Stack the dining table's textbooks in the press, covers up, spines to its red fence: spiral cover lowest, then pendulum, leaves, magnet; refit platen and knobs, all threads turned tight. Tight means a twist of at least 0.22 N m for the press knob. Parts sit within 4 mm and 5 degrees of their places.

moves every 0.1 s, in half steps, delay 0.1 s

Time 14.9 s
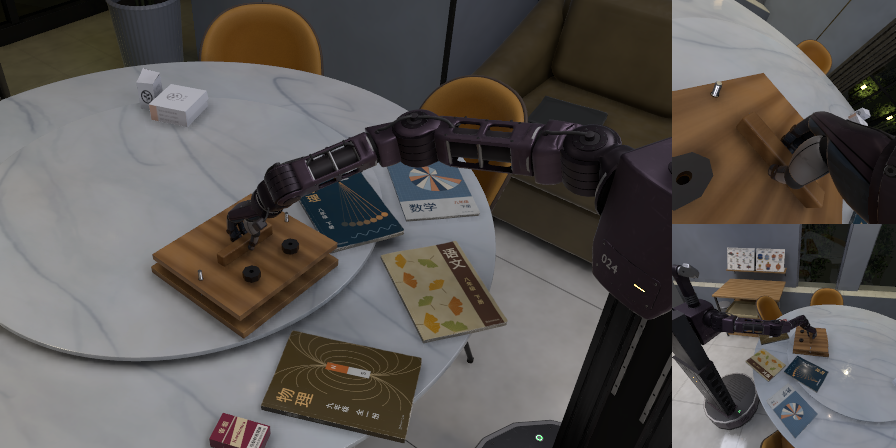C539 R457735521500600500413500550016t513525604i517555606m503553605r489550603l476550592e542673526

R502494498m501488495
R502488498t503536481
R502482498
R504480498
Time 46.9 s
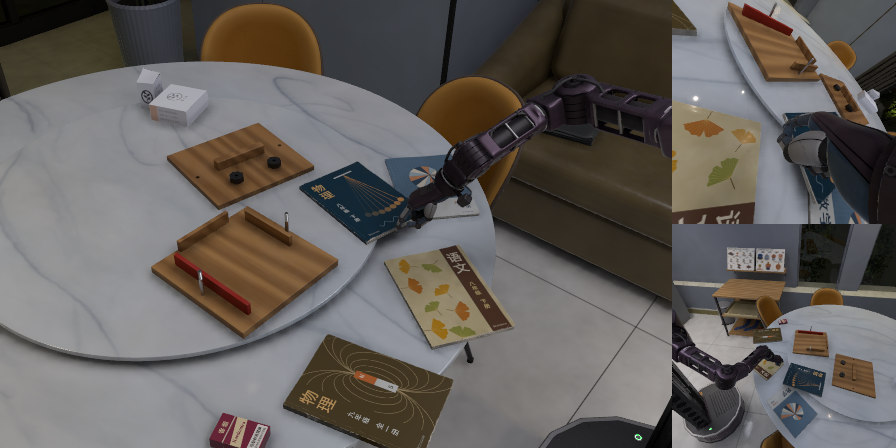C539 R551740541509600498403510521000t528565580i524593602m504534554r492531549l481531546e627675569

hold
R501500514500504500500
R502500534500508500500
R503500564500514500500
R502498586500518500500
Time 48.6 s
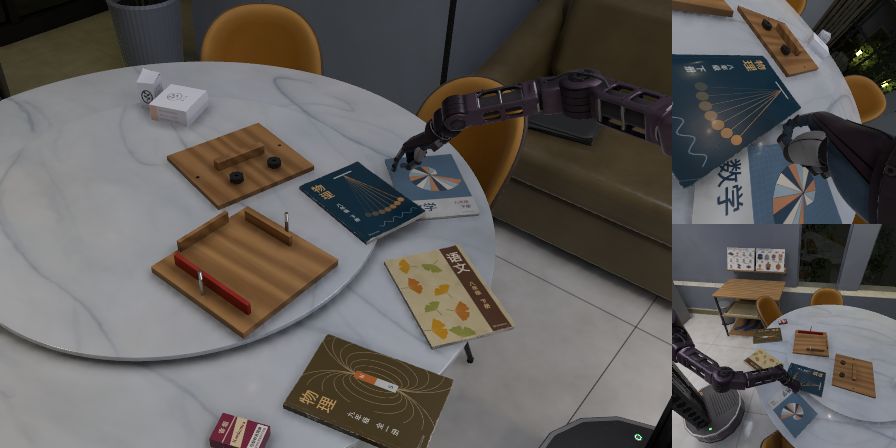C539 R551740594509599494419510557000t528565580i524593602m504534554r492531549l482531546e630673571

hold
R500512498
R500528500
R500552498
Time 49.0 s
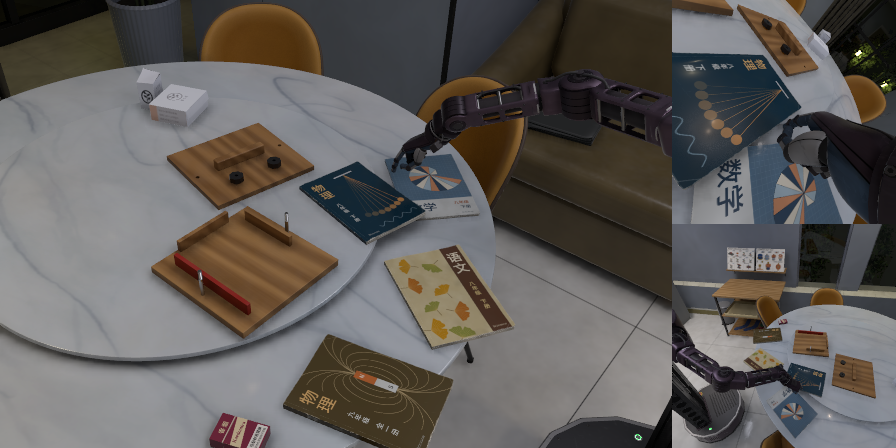C539 R551742594509599494419510557000t528565580i524593602m504534554r492531549l481531546e630674571

R500566498
R500564500
R502550500
R504532498
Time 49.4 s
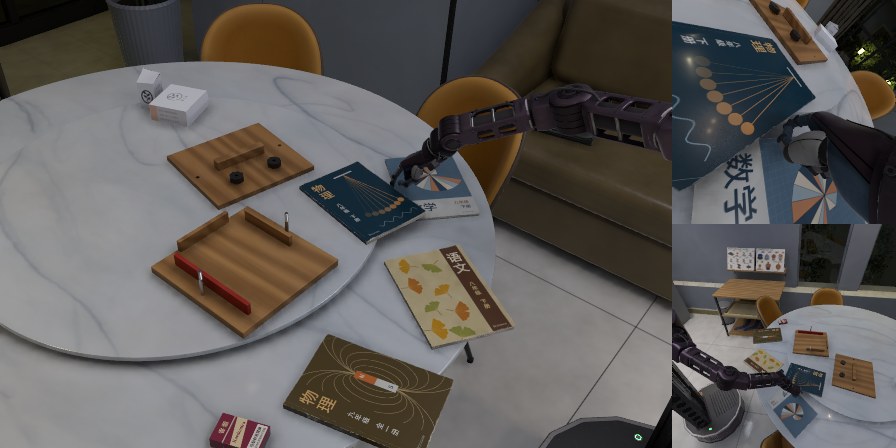C539 R551754595509599494419510557000t528565580i524593602m504534554r492531549l481531546e626680567

R506514498
R512504497
R519500491
R531498482i501500500
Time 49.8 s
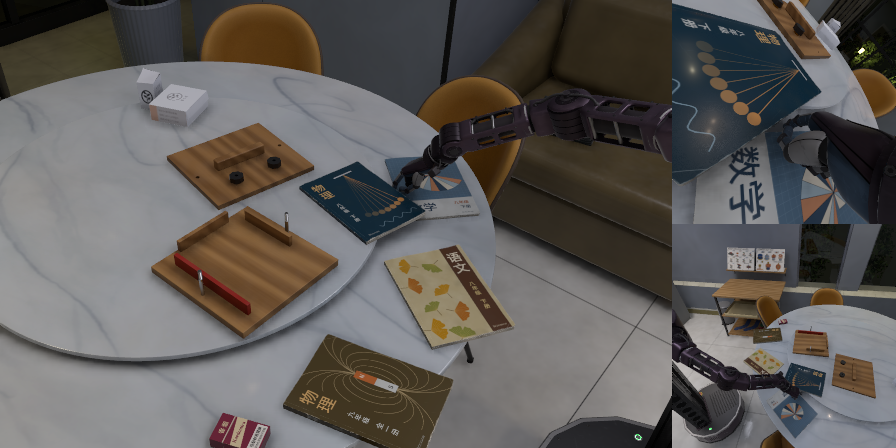C539 R553758594508599495419510557000t528565580i524593602m504534554r492531549l481531546e627682567

R542498473i500499500
R552498466
R557498460i500498500
R561498458i500498500
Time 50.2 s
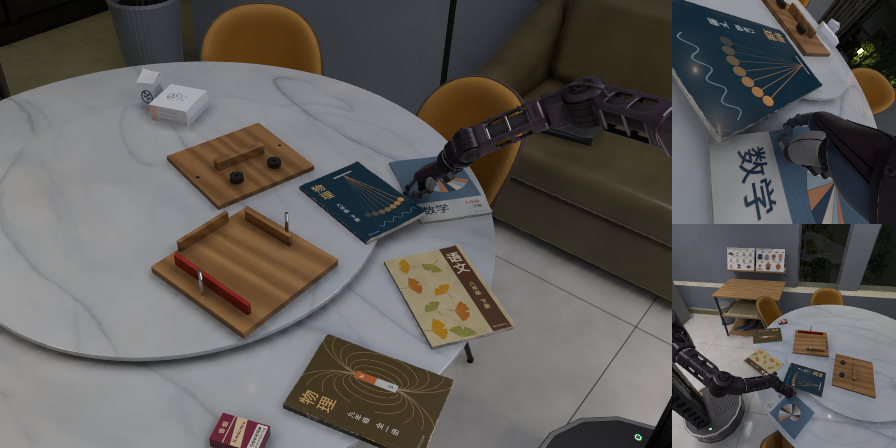C539 R561758589508600495419510557000t528565580i524594601m504534554r492531549l481531546e634679572

R559498458
R561500458i499498501
R559500458i499499501
R553500462
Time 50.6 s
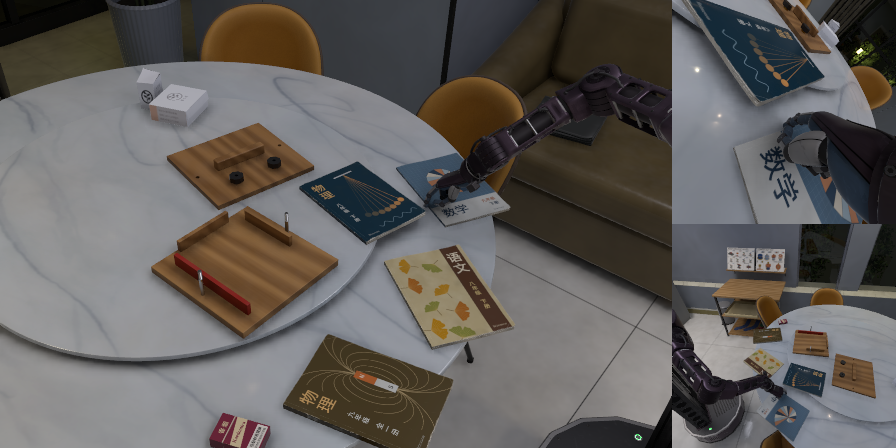C539 R573758580508600495419509557000t528565580i525593601m504534554r492531549l481531546e644674577

R546500467i499498501
R534500475
R525498482
Ri499498501
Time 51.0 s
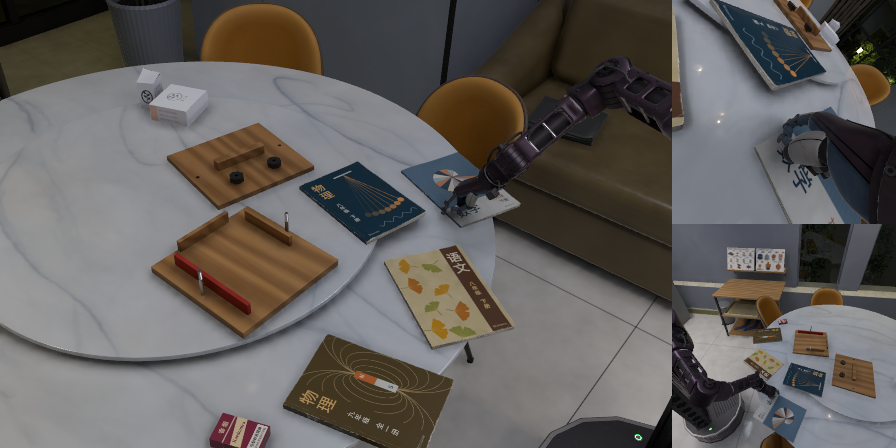C539 R582758575508600495419510557000t528565580i524592602m504534554r492531549l481531546e649671579

R502494498
R492478505
R488460507
R490438505i500501500
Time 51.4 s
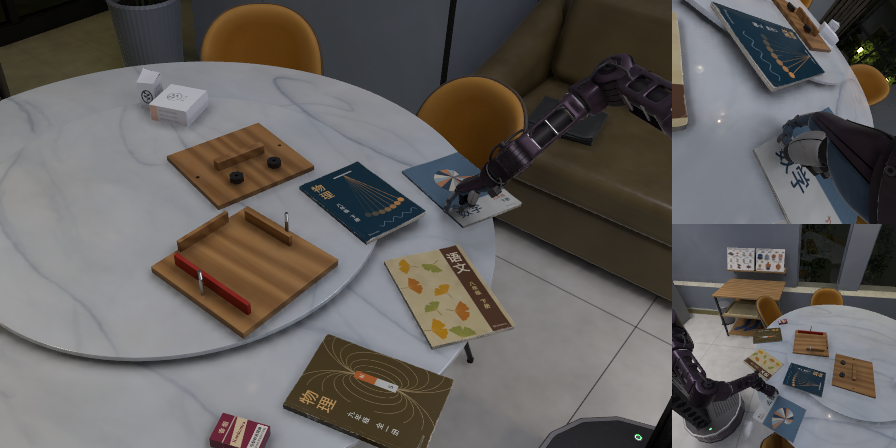C539 R582755575508600495419510557000t528565580i523591603m504534554r492531549l481531546e650669579

R494426502i501501499
R496434500i501501499
R498454498
R498476498i500501500
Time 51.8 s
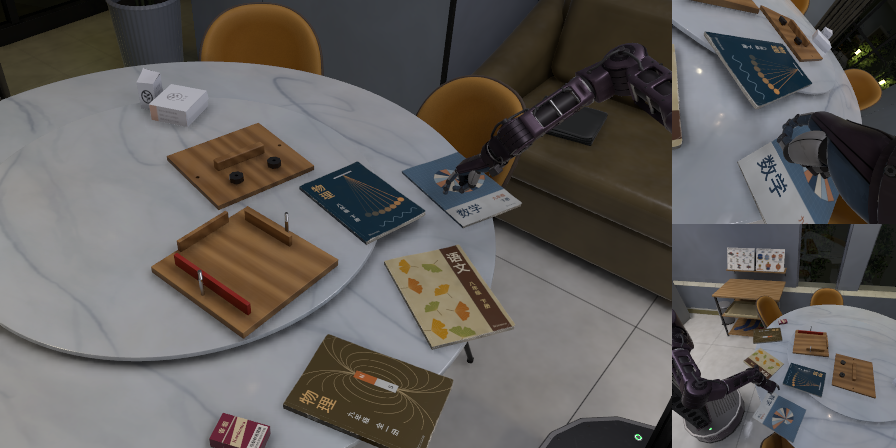C539 R580742576508600495419510557000t528565580i524591602m504534554r492531549l481531546e653664580

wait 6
R500500498
hold
hold
Rt500499501
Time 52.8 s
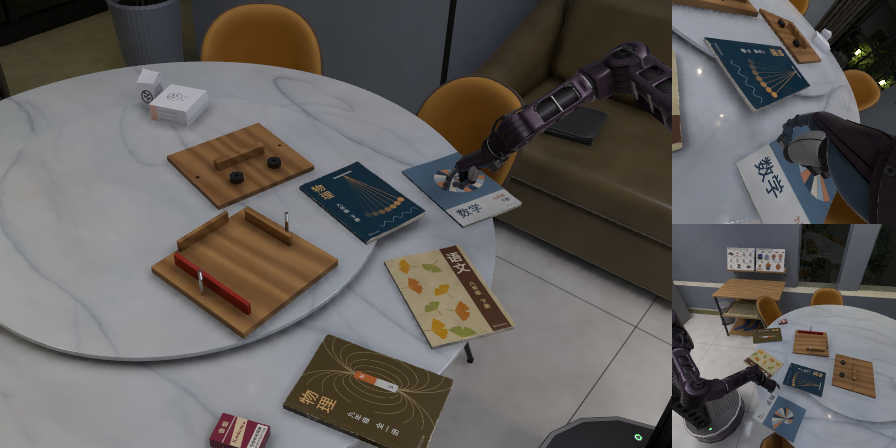C539 R580740576508599495419510557000t528565580i524592602m504534554r492531549l481531546e654663580

Rt499487514i498499501m500499510r500498504l500500501
Rt495464525i496498502m500509534r500497520l501497511
Rt491442524i494497502m499535548r498522548l500505533
Rt488441511m499554538r498553548l497533543
Rt489456499m499547517r498555529l494560526
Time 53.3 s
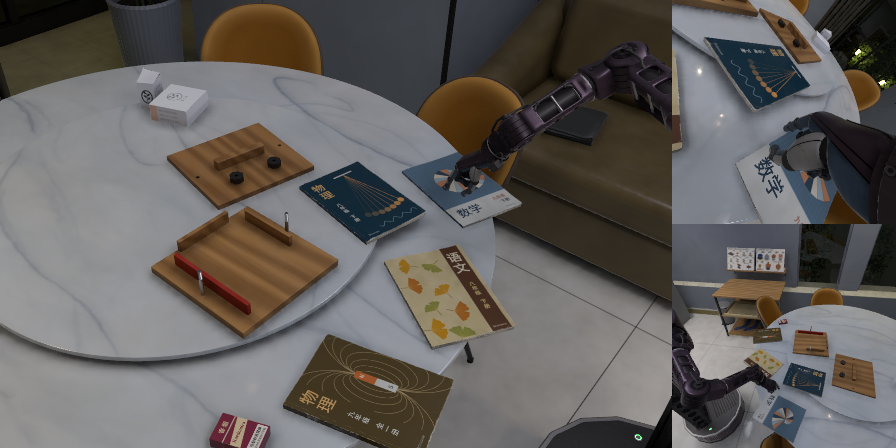C539 R580740576508599495419510557037t522522607i519590604m504552598r491537587l480530571e654663580

Rm499525502l496549506
Rm500509499r500516498l497522496
Rr500509498l499507496
B499504502
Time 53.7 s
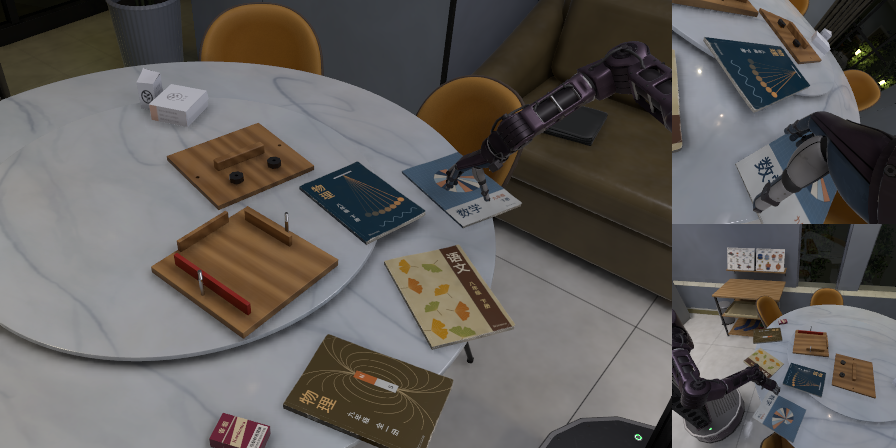C539 R580740576508599495419510557081t513490604i518589604m503588606r490585603l477583588e654663580

B495516506
B491530512
B488540515
B488538515
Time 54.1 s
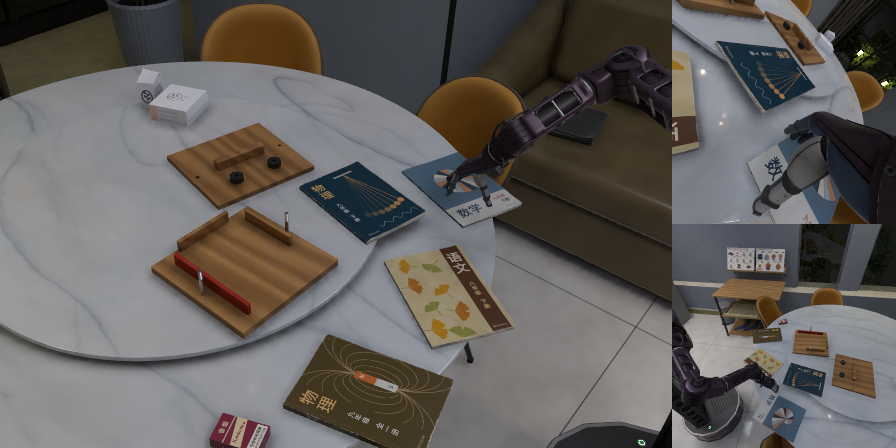C539 R580741568509599494418511556081t513489603i518589604m503589605r490590602l477585587e654663574

B491528511
hold
R497508510498500500500
hold
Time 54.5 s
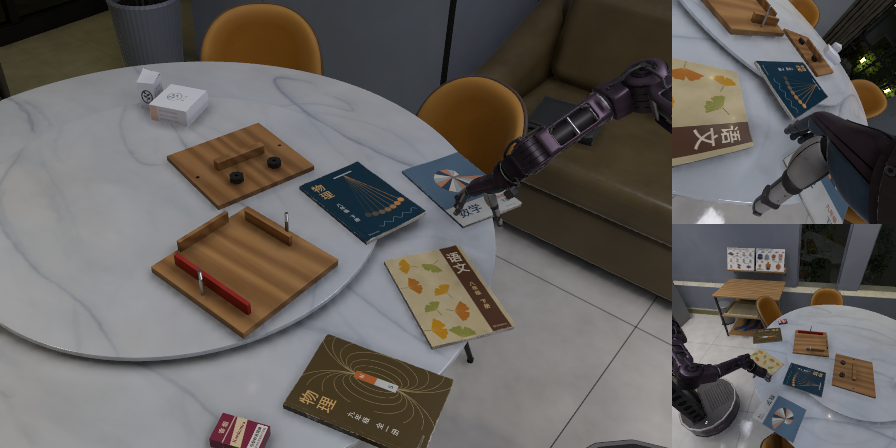C539 R582739551508600495416510553081t513489603i518589604m503589605r490590602l477585587e656663561

hold
hold
hold
hold
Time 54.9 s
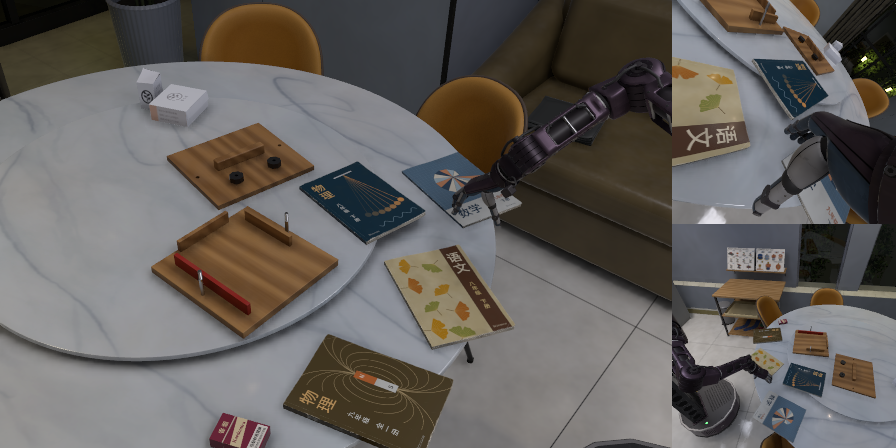C539 R582740553508600495416510553081t513489603i518589604m503589605r490590602l477585587e655663561

hold
hold
hold
R504496500506492498500t500506501i500494501m500493500r500492500l500493503
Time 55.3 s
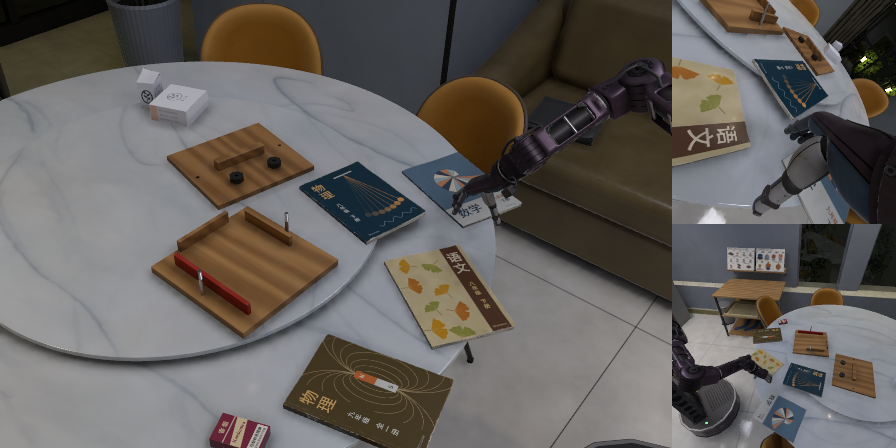C539 R582740553508600495416510553081t513489603i518589604m503589605r490590602l477585587e655663561

R508494503512484493500t500512501i500488501m500488500r500487500l500489504
R515490507521470486500t500515501i500487501m500488500r500488500l500488503
R521488511529460484500t500513500i500488500m500488500r500488500l500488501
R525486512533452482500t500512500i500489500m500488500r500487500l499492499
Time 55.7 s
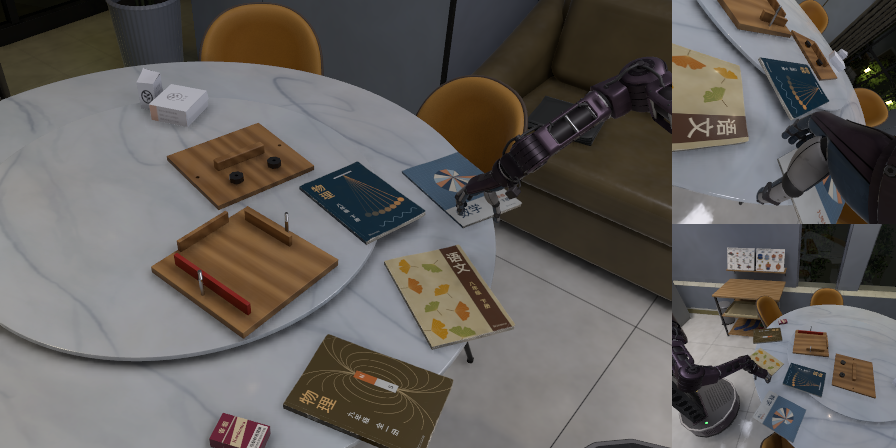C539 R583739554513599504411510544065t513500605i518578605m503578605r490578602l477572593e656662562

R527486514534450477500t500513500i500489500m500488500r500488500
R529488514536448475500t500503500i500496500m500495500r500495500l500503499
R529490514536448475500t500511498i500495499m500498499r500496500l500501500
R529492514536448475500t500503500i500495500m500495500r500496500l500498500
